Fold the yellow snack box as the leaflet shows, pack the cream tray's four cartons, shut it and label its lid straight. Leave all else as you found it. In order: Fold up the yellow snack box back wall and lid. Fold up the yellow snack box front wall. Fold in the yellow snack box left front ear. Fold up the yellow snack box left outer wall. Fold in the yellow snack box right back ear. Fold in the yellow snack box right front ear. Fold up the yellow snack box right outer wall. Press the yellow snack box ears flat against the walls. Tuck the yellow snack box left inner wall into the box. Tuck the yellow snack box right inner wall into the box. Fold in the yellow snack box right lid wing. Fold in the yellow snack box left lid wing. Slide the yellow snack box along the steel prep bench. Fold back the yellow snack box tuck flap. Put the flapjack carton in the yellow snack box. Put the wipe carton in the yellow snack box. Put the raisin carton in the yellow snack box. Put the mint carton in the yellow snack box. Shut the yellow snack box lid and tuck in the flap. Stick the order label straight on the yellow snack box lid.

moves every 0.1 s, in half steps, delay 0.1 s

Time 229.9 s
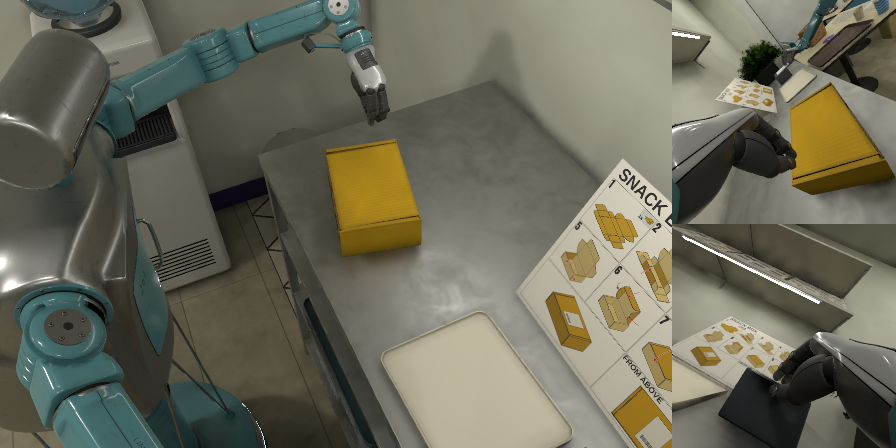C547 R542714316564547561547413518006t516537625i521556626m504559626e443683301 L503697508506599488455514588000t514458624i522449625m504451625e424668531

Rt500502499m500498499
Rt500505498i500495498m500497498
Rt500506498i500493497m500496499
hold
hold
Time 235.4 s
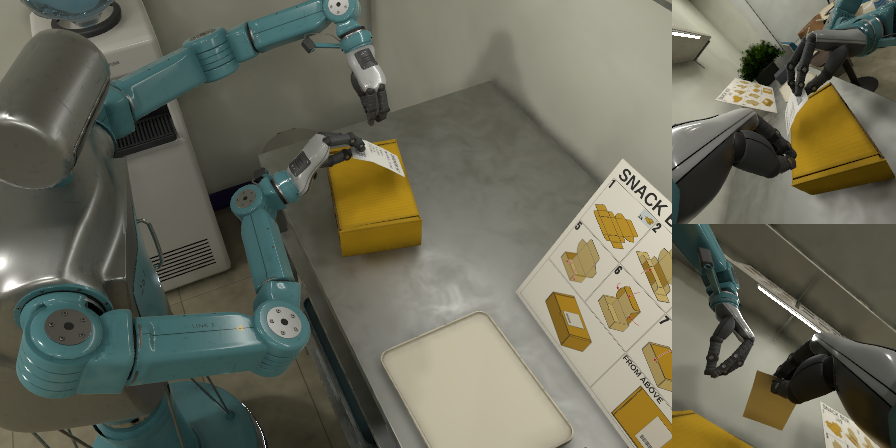C547 R493693479583531546535406501000t516540624i522551626m504554624e458704384 L503697508506599488455514588000t514458624i522449625m504451625e424668531

R482546499510500512500
R480542499502500514500e486516498
R482542499498500514500e490514498
R484540499498500514500e490514498
R488536498498500514500
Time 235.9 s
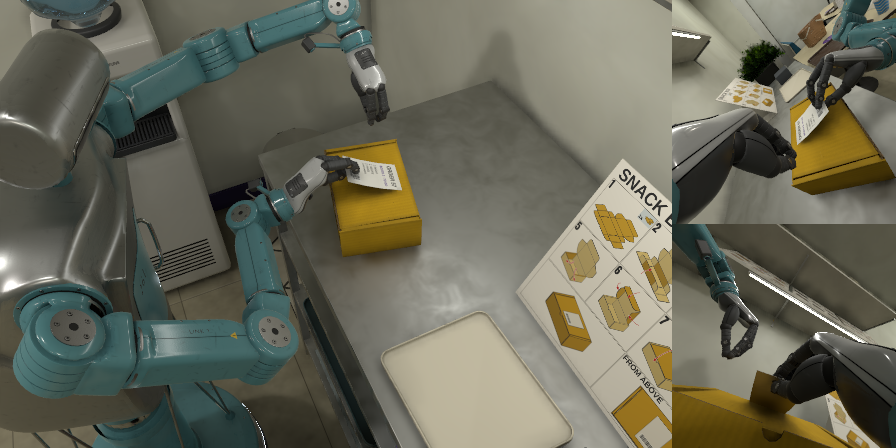C547 R489705478580536549545411492000t516540624i522551626m504554624e452711385 L503697508506599488455514588000t514458624i522449625m504451625e424668531

R494520498498500510500
hold
hold
hold
L506508456
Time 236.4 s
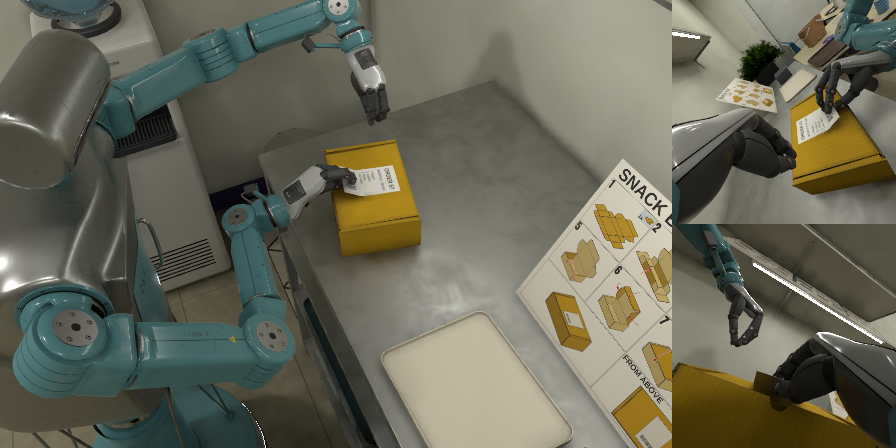C547 R488710478577542549551414493000t516540624i522551625m504554624e451713384 L503697508506599488455514588000t514458624i522449625m504451625e424668531

L511516412
L514520389
L512522397
L511534418e515514481
L508546442
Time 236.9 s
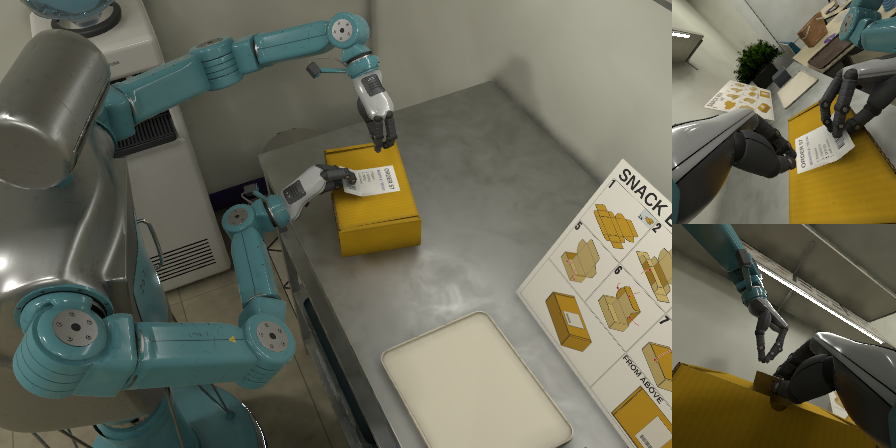C547 R488710478577542549551414493000t516540624i522551625m504554624e451713384 L506701488506599488455514588000t514458624i522449625m504451625e427672528

L503548472
L500544490
L500536500
L500528502
L500524502t501493497i499506498m501502499
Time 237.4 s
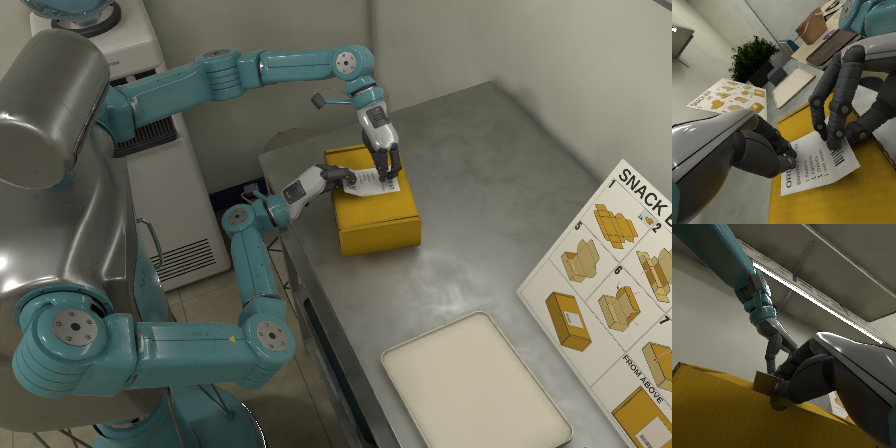C547 R488710478577542549551414493000t516540624i522551625m504554624e451713384 L507711480507599487455514588000t515458624i522449625m504450625e427677526

Lt502483493i498513495m501506497
Lt504474487i498520491m501509495
Li498520490
L502520498t504475487
hold
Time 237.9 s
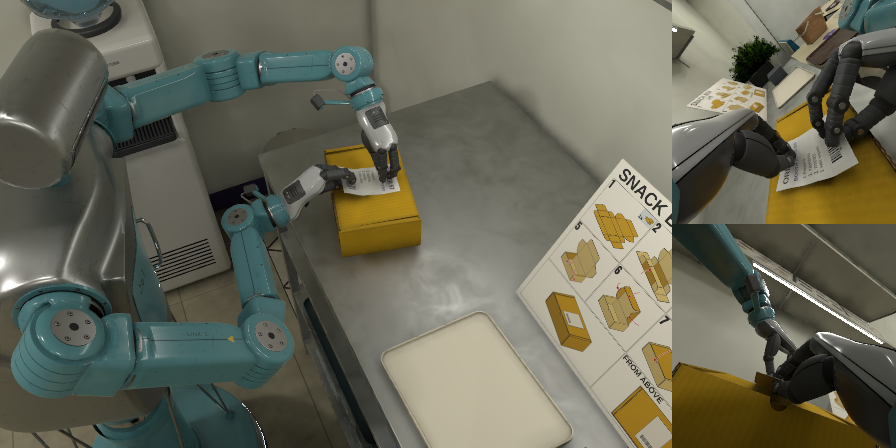C547 R488710478577542549551414493000t516540624i522551625m504554625e451713384 L506711481507599487455514588000t514455623i520449626m504452624e427677526

hold
R500496500t502503499i499498499m500499499
R500490500t501500500i500499500m500499500
R502486500t500499500i500501500m500501500
R498486500t500498500i500502500m500502500
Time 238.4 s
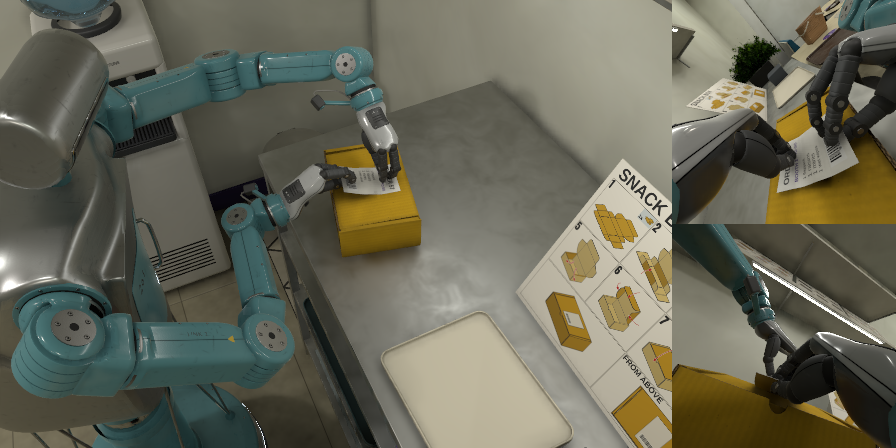C547 R488709478577542548551414493000t515539624i521551626m504555625e451712384 L506711481507599487455515588000t514454622i520449625m504452624e427677526

R488490496t500498500i500504500m500503500
R478492491t501498500m500503500
R470494487t501493499i500512500m500509500
R466496489t502488499i500514500m500511500
R466496491t503488499i500511500m500508501
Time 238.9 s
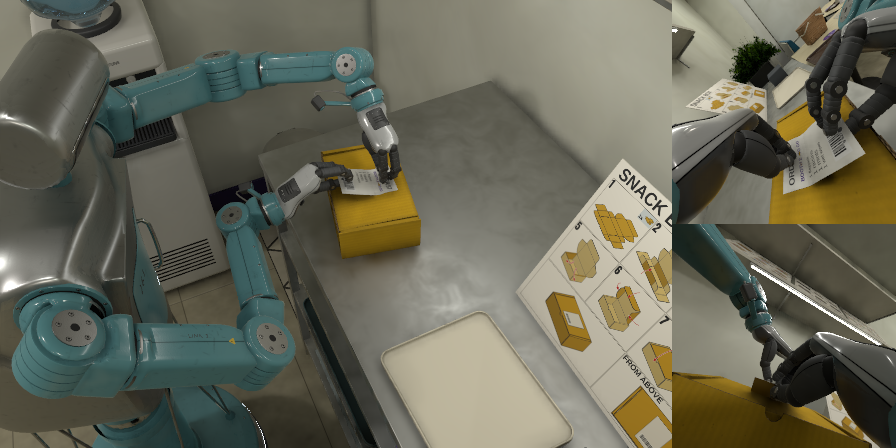C547 R485707476577542548551414492009t513533625i521556626m504559625e451713383 L507711480507599487455515588000t514454622i521449625m504452624e427677526

R468496491t503491499
R476496495t504495499
Rt503499500
Rt500504501
Rt499505501
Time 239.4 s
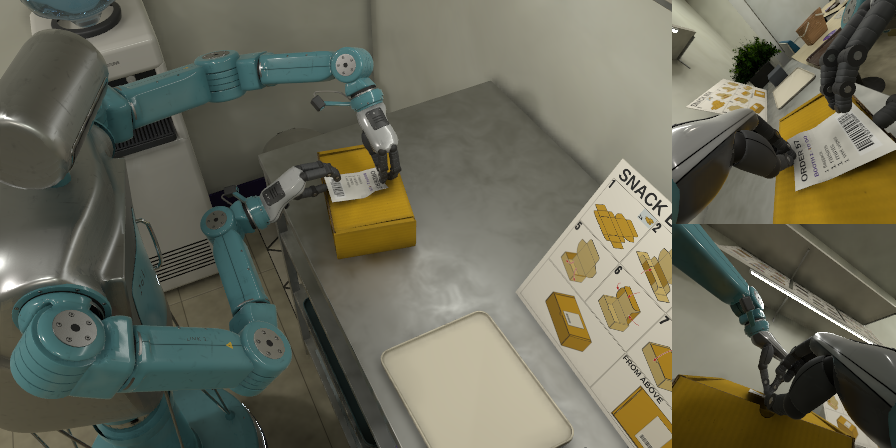C547 R479707474577541549551414493031t516521624i521567626m504567626e449715382 L506711480507599487455515588000t514454622i521450625m504452624e427677526

hold
hold
hold
R504502502
hold
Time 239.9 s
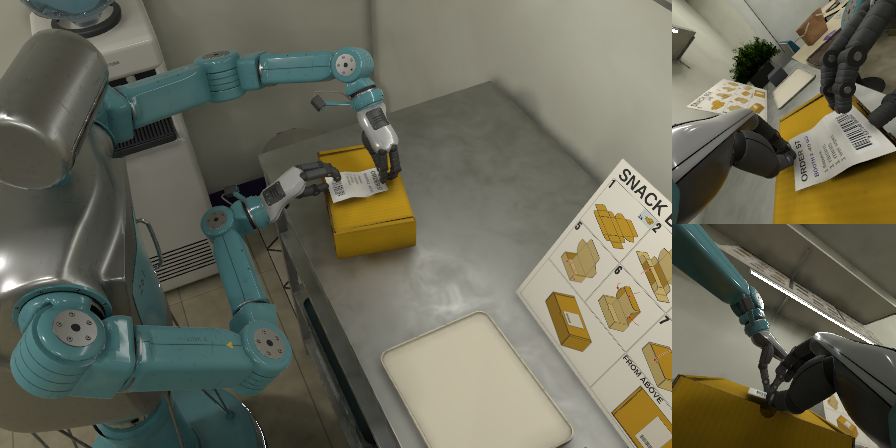C547 R479707474577542549551414493026t515526625i521567626m504567626e449715382 L507711480507599487455515588000t514454622i521450625m504452624e427677526

R502502502
hold
R502502502
hold
L500512504
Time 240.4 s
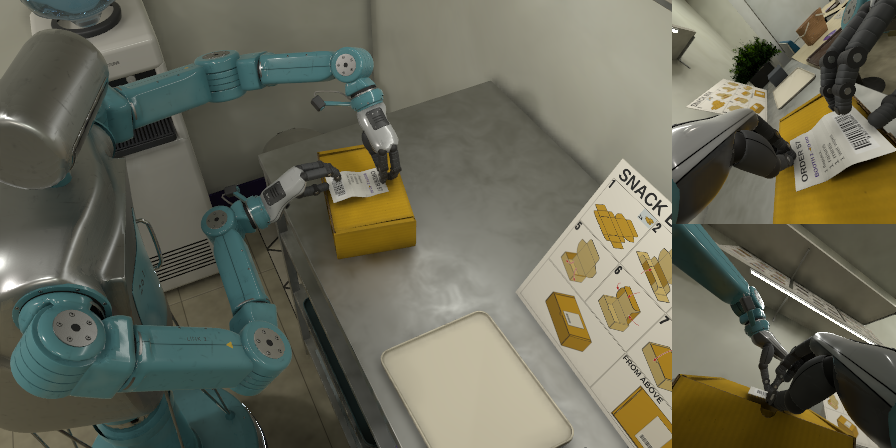C547 R479707475577542549551414493026t515526625i521567626m504567626e449715383 L507711480507599487455515588000t514454622i521450625m504452624e427677526

L500500504
L500486504
L500472502
L500472500
L500486500
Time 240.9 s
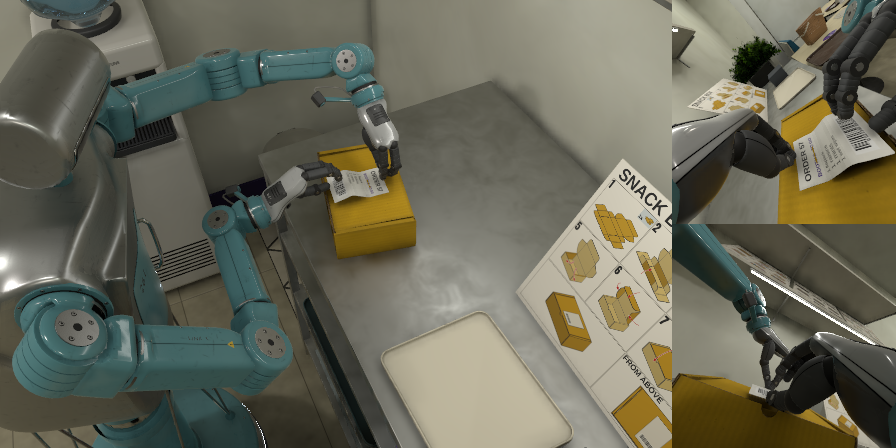C547 R479707475577542549551414493026t515526625i521567626m504567626e449715383 L507709481506599488455514588000t514454622i521449625m504452624e428676526

L500496500
hold
hold
L482492509492498494500t504478489i499519491m500507496
L467484517482496489500t503490494i500507496m500498499
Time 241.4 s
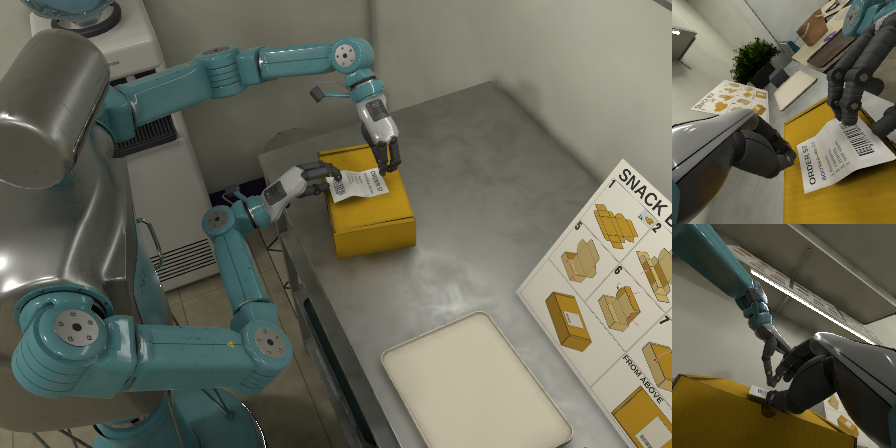C547 R479707475577542549551414493026t515526625i521567626m504567626e449715383 L506707481506599488455514588000t514454622i521449625m504452624e428675526

L457480524478494487500t501514501i502486502m498481503
L455480524476494487500t501528502i502475501m499473503e434516550
L457480522476494489500t500528503i502474501m498474503
L457480522478494489500t500522501i500483499m501486499
R500498500 L457480520478494487500t500510500
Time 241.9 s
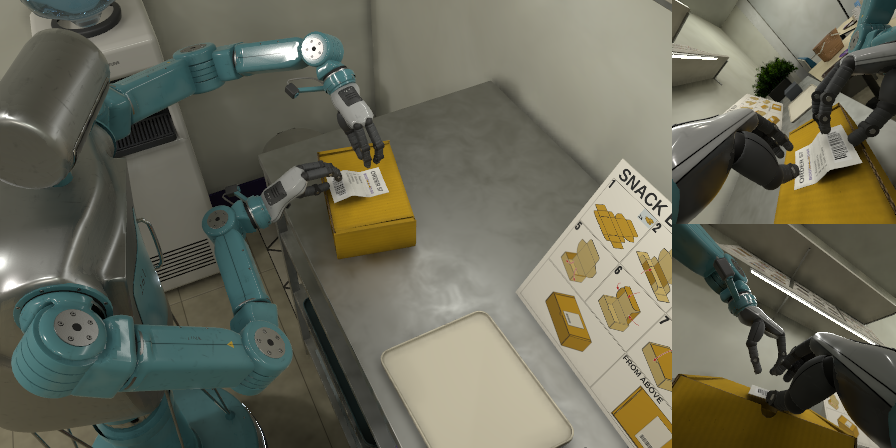C547 R479707475577542549551414493026t515526625i521567626m504567626e449715383 L497701485518594470453535581031t514475624i523429627m502428627e412680539

R502496500 L459484519476496487500
R502494500 L465496515473496485500t500501500i499500500
R504496500 L472510509471496485500
R504496502 L486524502475498485500t501499500
R502494502 L498530498480500487500i500501500m501500500
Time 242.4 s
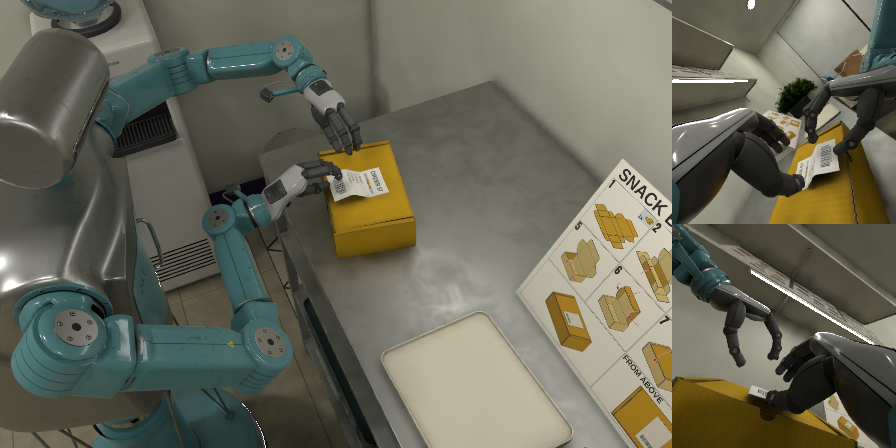C547 R480706475577542549551414493026t515526625i521567626m504567626e450714383 L487699488532581452456558568047t514484624i522422626m503423626e395686545

L504534492482500489500
L506532492484500491500
L504522496490500494500
hold
hold
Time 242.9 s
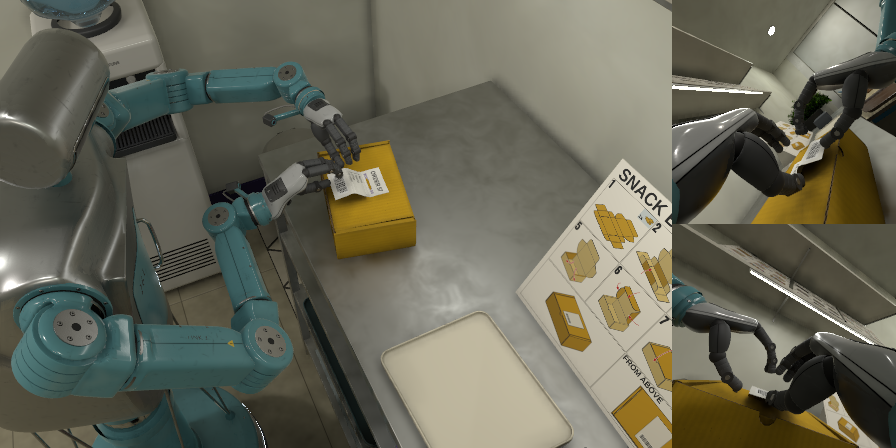C547 R480705475577542549551414493026t515526625i521567626m504567626e450714383 L488705487540570440462572558046t515484624i522423626m504423626e392695542

L500500498
hold
hold
hold
R498500498 L500500498
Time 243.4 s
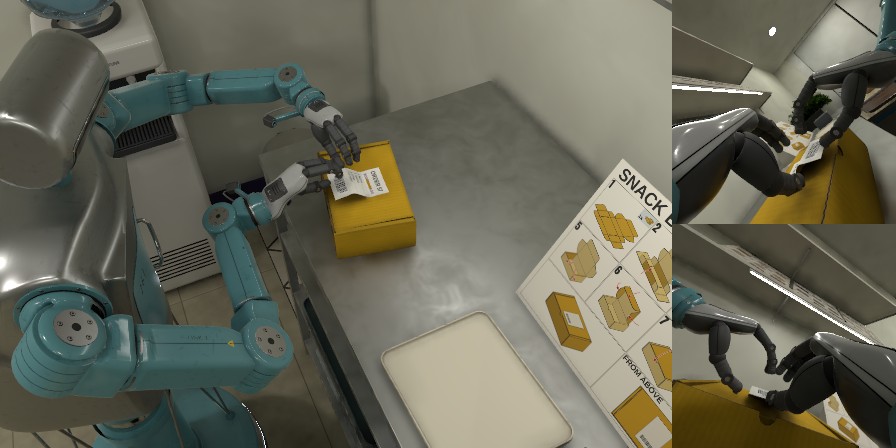C547 R480705475577542549551414493026t515526625i521567626m504567626e450714383 L488706487539570440462572558046t515484624i522423626m504423626e393696542

hold
hold
hold
L504500492
L506500486
L507500482e510498500
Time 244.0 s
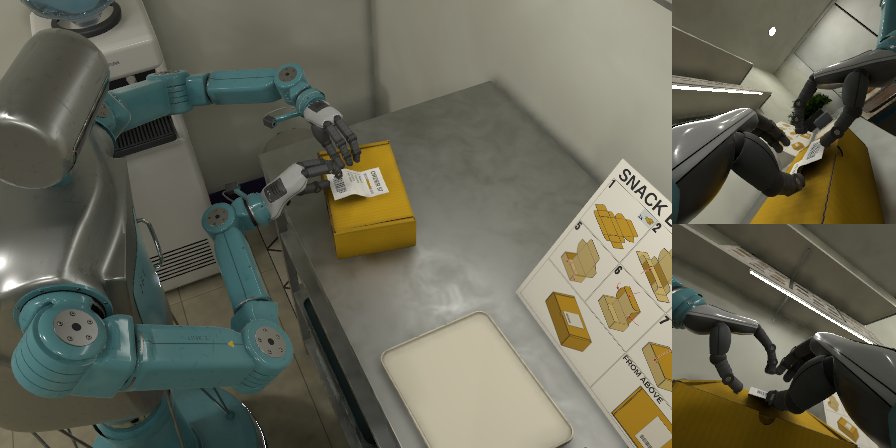C547 R480705475577542549551414493026t515526625i521567626m504567626e450714383 L488706486539570440462572558046t515484624i522423626m504423626e393696542

Re506496502 L507500482e510498500
L507500482e510500496
L507500482e510502494
L507500482e510502496
L507502484
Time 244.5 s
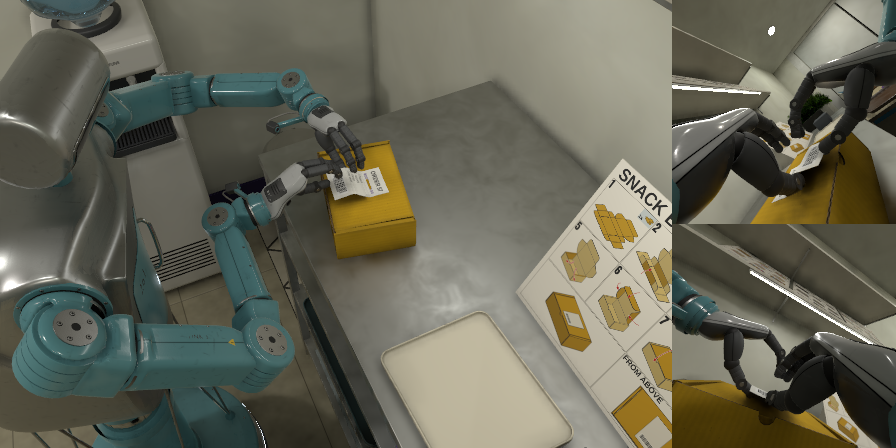C547 R480705475577542549551414493026t515526625i521567626m504567626e450713383 L490706481539570440462572558046t515484624i522423626m504423626e395696541

L506500490
hold
hold
hold
hold
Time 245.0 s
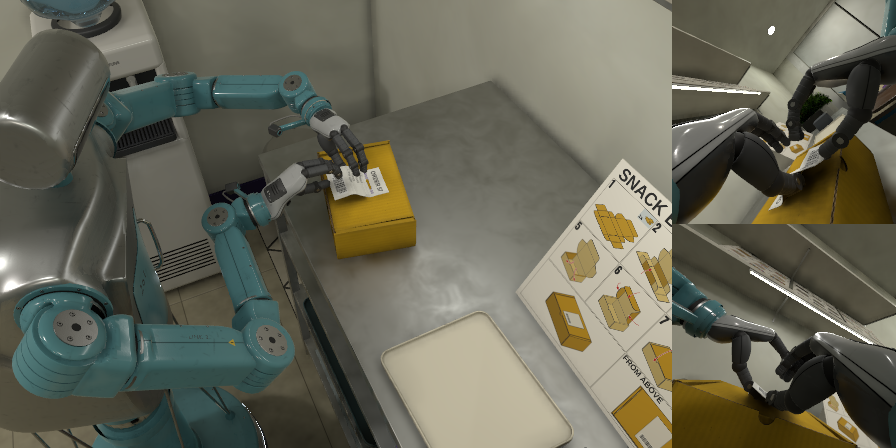C547 R480705475577542549551414493026t515526625i521567626m504567626e451714383 L491706479539570440462572558046t515484624i522423626m504423626e397696540

hold
hold
L500502502
hold
hold
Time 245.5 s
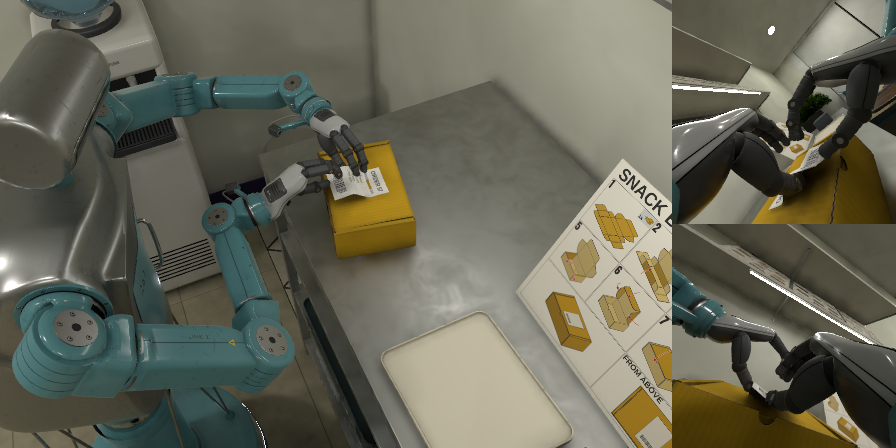C547 R480705475577542549551414493026t515526625i521567626m504567626e451714383 L491706479539570440462572558046t515484624i522423626m504423626e397696540

hold
L500498496
L502496490
R496500498 L502496488
R492502498 L502496490
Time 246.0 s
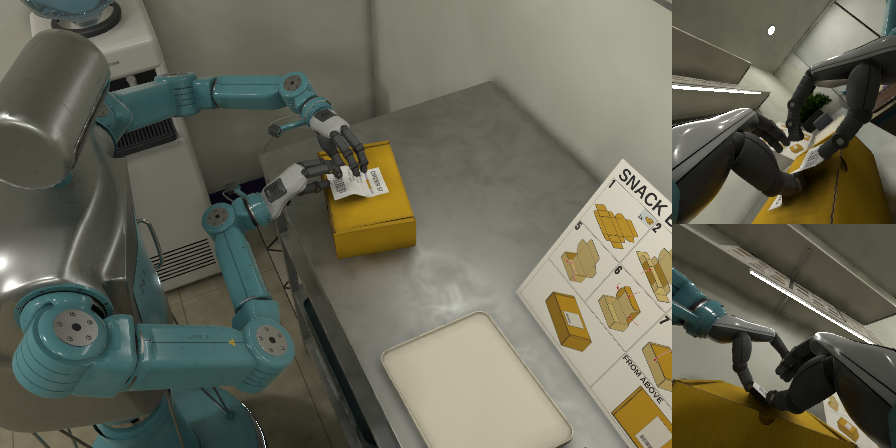C547 R480705475577542549551414493026t515526625i521567626m504567626e451714383 L491705478539570440462572558046t515484624i522423626m504423626e397696540

R490504498 L500498494
R490502498
hold
R496500500
hold
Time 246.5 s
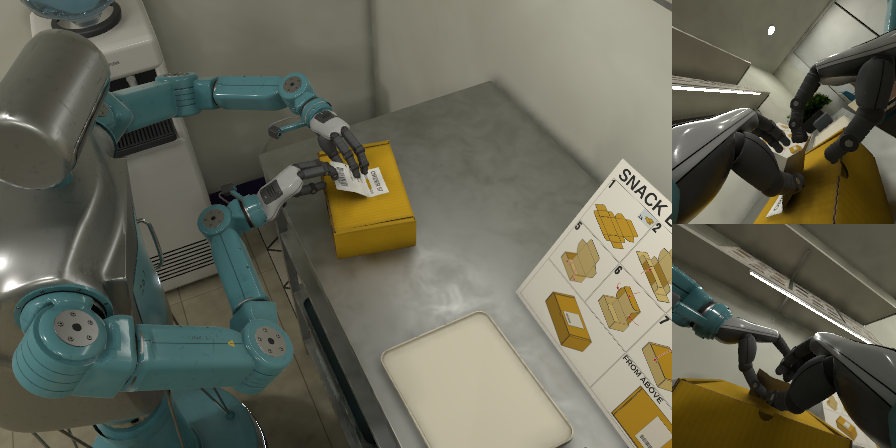C547 R478706474577542549551414493026t515526625i521567626m504567626e450714383 L491705477539570440462572558046t515484624i522423626m504423626e398696540

hold
hold
R506498500500494500500 L502500500500488500500
R514496502500490500500 L502500500500476500500
R516496499500488500500 L500500500500472500500
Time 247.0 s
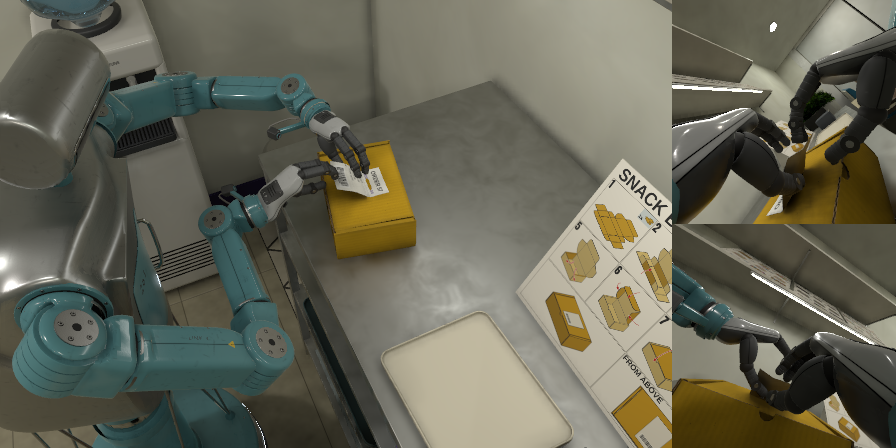C547 R478705474576542551551414494026t515526625i521567626m504567626e450714382 L492705477543570442458572556046t515484624i522423626m504423626e397696541

R516498499500490500500 L500500502500474500500
R516500501500492500500 L500500502500484500500
R516502501
R516504501
R514504502
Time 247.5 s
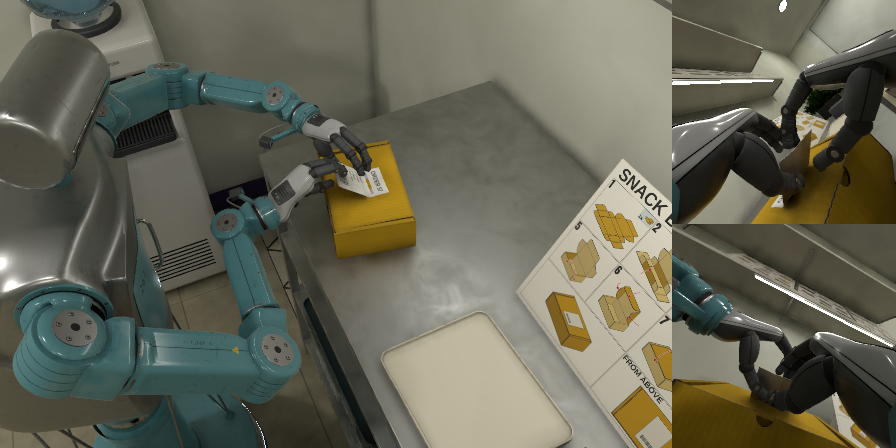C547 R482705475572542555552414498026t515526625i521567626m504567626e453713378 L492705477551570449450572549046t515484624i522423626m504423626e392692544

R508504502
hold
R500500500
R500500500
hold
R502498500t500505500i500494500m500494500
R504492502
R506492502t500505500i500494500m500494500
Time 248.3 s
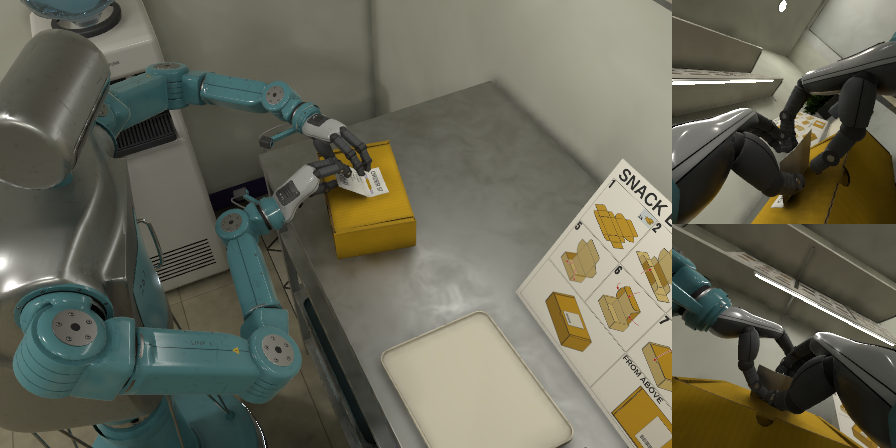C547 R484706475572542555552414497024t515527625i521566626m504566626e454713378 L492705477551570449451572549046t515484624i522423626m504423626e392692544

Rt500505500i500494500m500494500
R502498500t500505500i500494500m500494500
Rt500505500i500494500m500494500
Rt499505500i500493500m500494500
Rt499505500i500494500m500494500
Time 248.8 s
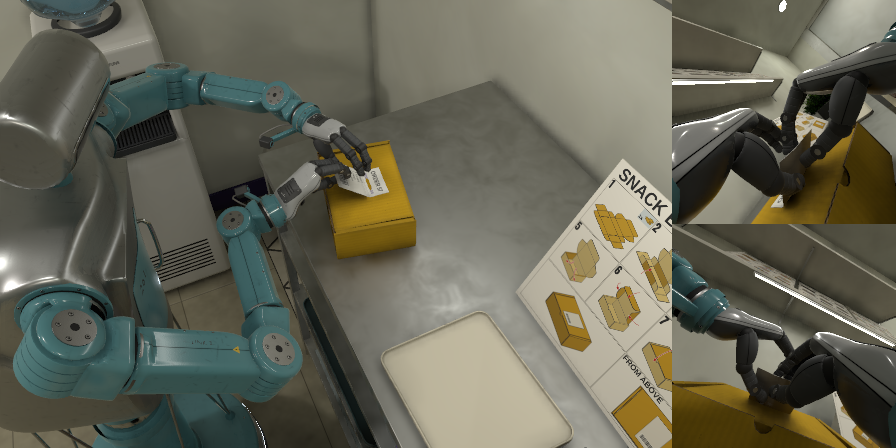C547 R485705475572542555552414498006t516535625i522556626m504556626e454712378 L492705477551570449451572549046t515484624i522423626m504423626e392692544

Rt500505500
Rt500506500
Rt500504498i499495498m501497498
Rt501507497i499493497m501496497
Rm501495497
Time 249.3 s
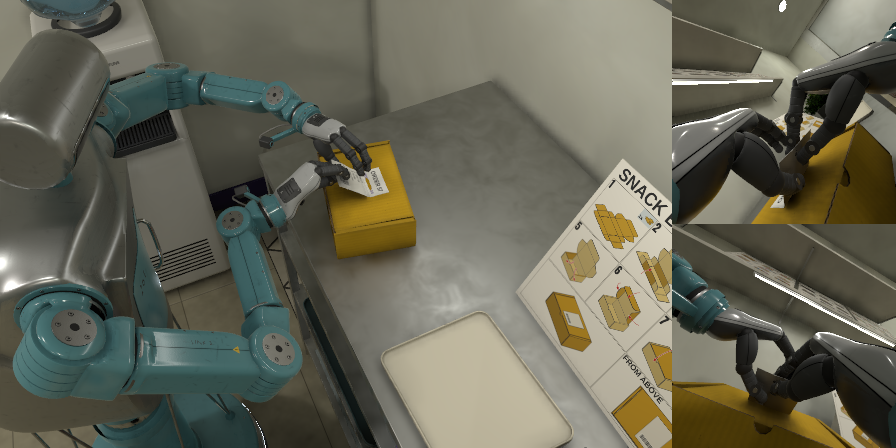C547 R485704475572542555552414498000t515539625i522551626m504552627e454712378 L492705477551570449451572549046t515484624i522423626m504423626e392692544

Rt501508497i499496498m500496498 L500500502t500498501i500504500m500503500
Rm500497499 L497498516t500496501i500506500m500505500
Ri500496499 L495498532i500506500m500505500
Ri500496499 L493500540t500495500i500507500m500505500
L495500540t500495500i500507500m500505500
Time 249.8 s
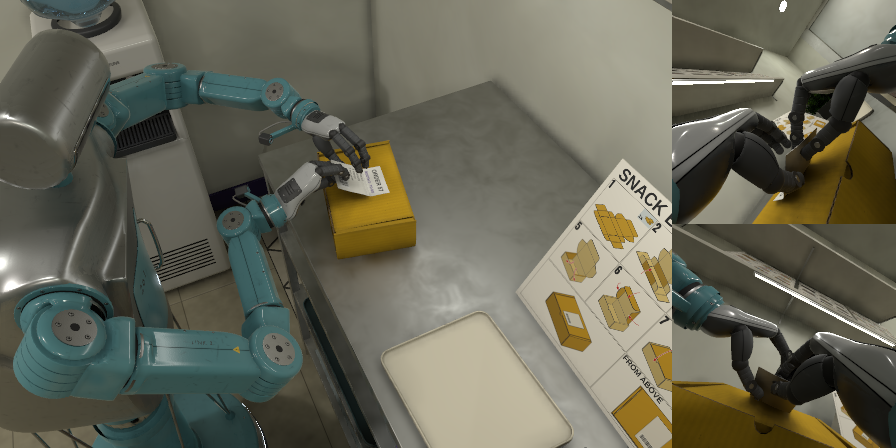C547 R485704475572542555552414498000t515539624i521550625m504551626e454712378 L491705481551570449451572549038t515481625i522428626m504427626e391693544

L501498538506504504500t500495500i500507500m500505500e498484506
L507498534514508510500t500495500i500507500m500506500
L515496525523510515500t500494500i500507500m500506500
L519498519527514521500t500494500i500507500m500506500
L521496515529514523500t500494500i500507500m500506500
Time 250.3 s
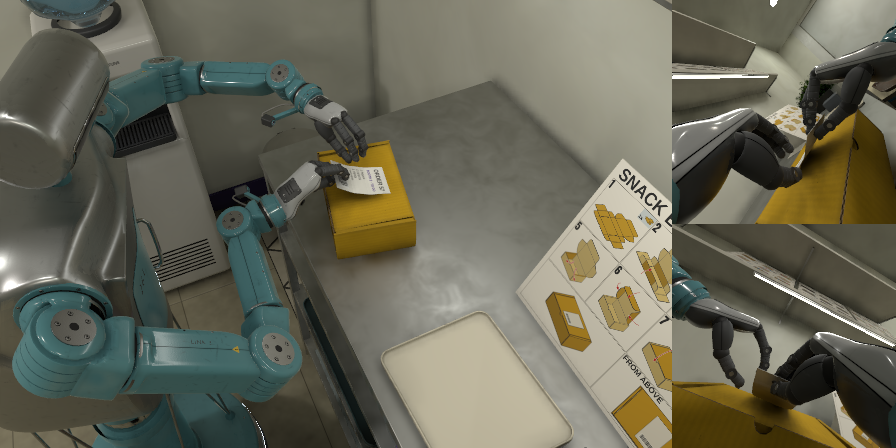C547 R485704475572542555552414497000t515539624i521550626m504551626e454712378 L492705490544577454449564558022t515474625i522438626m504435626e392688545

L520496513531514523500t500494500i500507500m500506500
L520496513531516521500t500494499i500507499m500506499
L522496513529516521500t500494499m500506499
L522498513529514521500t500494500m500505500
L520500511529514521500m500504500
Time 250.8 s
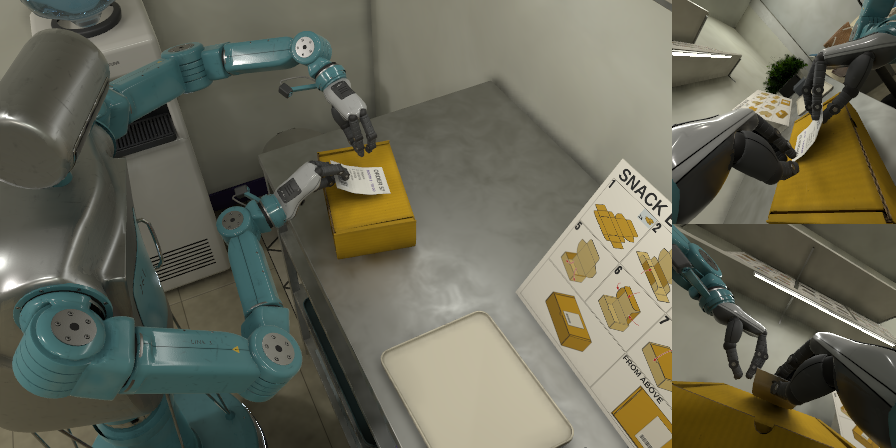C547 R485705475572542555552414497000t515539624i521550626m504551626e454712378 L497705495521593472449535578004t515465624i522448625m504444625e408680541

L516512507525512517500t500496500m500504500
L512524502516508511500t500495500
L506530500508504506500t500495498i499503499m500501499
L502528498t501487495i499509497m500503498
L500524498t502477489i498516493m500507496
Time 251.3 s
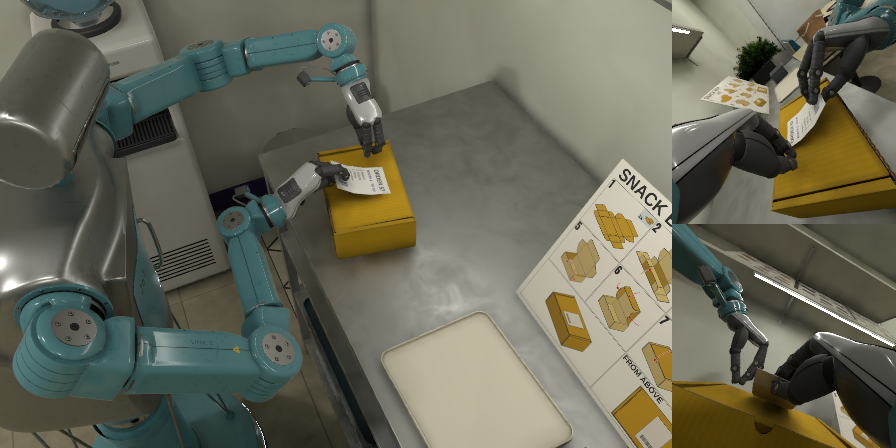C547 R485705475572542555552414497000t515539624i521550626m504551626e454712378 L500709497507599487453514587000t515460625i522449625m504449625e419676534

R500498500500500502500 L500520498t502484494i499512495m500505498
R506492502498500510500 L500512500t501493498i499506498m500501500
R516486503497500518500e512486506 Lt501500500i500502499m500499501
R520484505495500522500e514482508 Lt502491496i499508497m500503499
R520484505495500522500 Lt503480490i498516492m501507496
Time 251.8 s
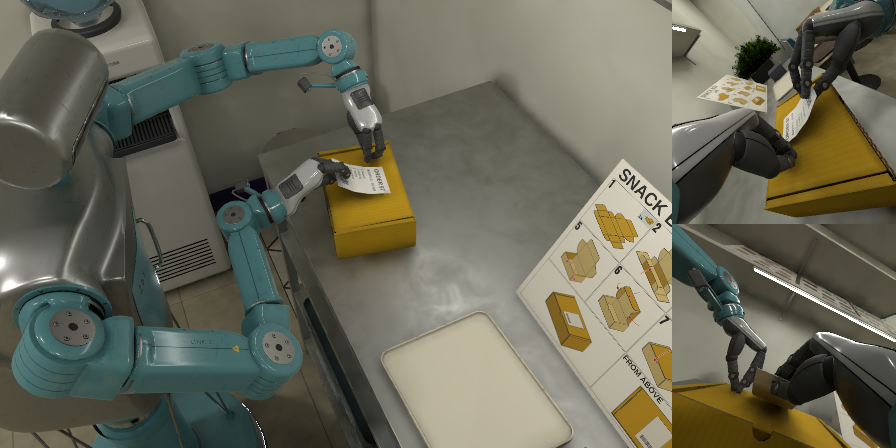C547 R486703476569547555557418498000t515539624i521550626m504551626e455710379 L500711497507599488453514587000t514456623i521449626m504450625e419677534

R518482505495500522500 L500512500t504475487i498519491m501509496
R516484503495500522500 Lt503476487m501507496
R512486502496500514500 Lt503481490i499515493m500506497
R508488500 Lt504478488i499518491m500506496
R504490500500500502500
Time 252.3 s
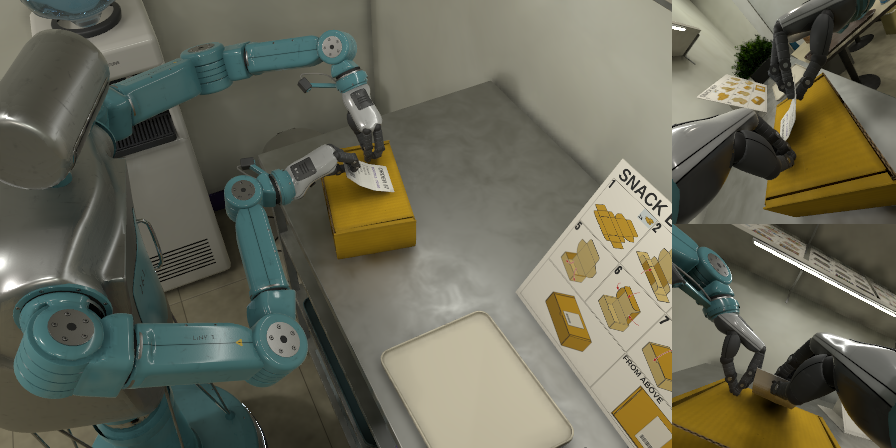C547 R490699477559561553571430502000t515539624i521550626m504551626e457707381 L500712497507599488453514587000t513455622i519450625m505452624e419677534

R502492502 Lt505476488
Lt505477489
Lt505477489i499518491
Lm501507496
Lt505477489i498519490
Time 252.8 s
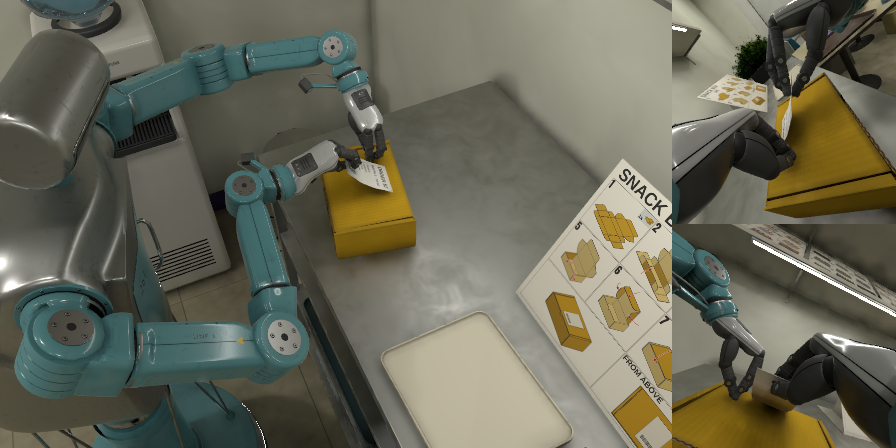C547 R490698477559562553572430502000t515539624i521550626m504551626e457706381 L500712496507599487453515587000t513454622i520450625m504451624e419678534

R500500500 Li498519491
R500500500502502492500
R500498502503504478500
R498496502505506468500e502496502
R498496504507506464500
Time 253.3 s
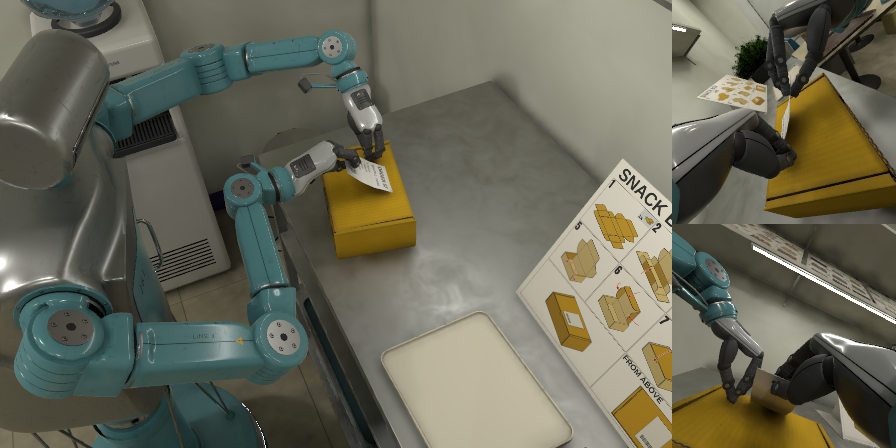C547 R490697477564557552567425500000t515539624i521550626m504551626e457707381 L500712496507599487453514587000t514454622i521450625m505451624e419678534

R500496504507506464500e500494508
R498496504507506464500
R498496504505506472500
hold
hold
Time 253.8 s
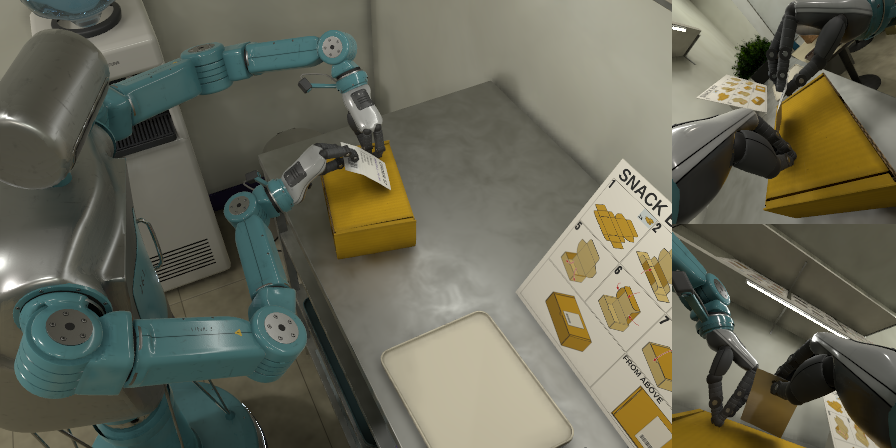C547 R490695477580531551540409492000t515539624i521550626m504551626e457706383 L500712496507599487453514587000t514454622i521450625m505451624e419677534

hold
R502510500496496498500
R502520498492492498500
R500524498492494502500
R496524498494496504500
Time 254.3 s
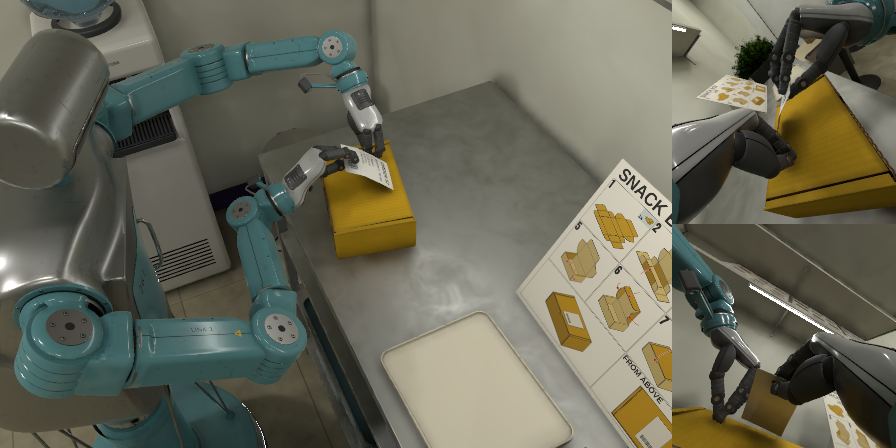C547 R490697477580531552539408495000t515539624i521550626m504551626e457706382 L500712496507599487453514587000t514454622i521450625m505451624e419677534

R490524500496498506500
R488524498498498508500
R488524498498500510500e496506500
R490524498498500510500
R492522500498500510500
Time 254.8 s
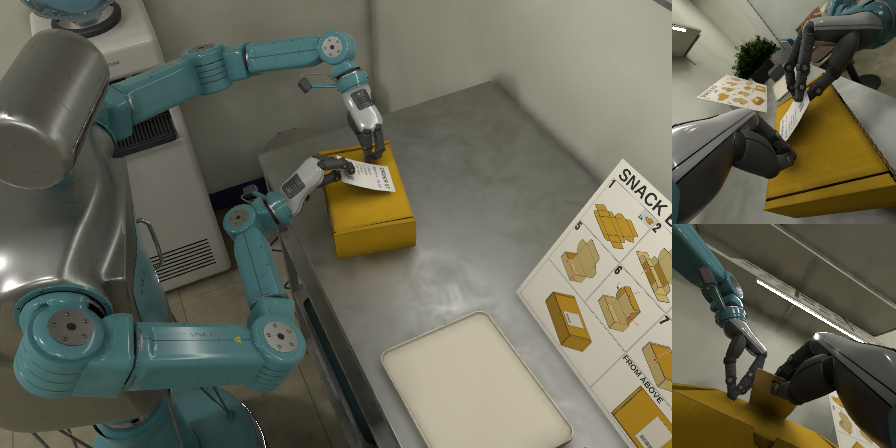C547 R487703477577537552544410499000t515539624i521550626m504551626e456708380 L500712496507599487453514587000t514454622i521450625m505451624e419678534

R494520500498500508500
R496512500498500506500
hold
hold
hold
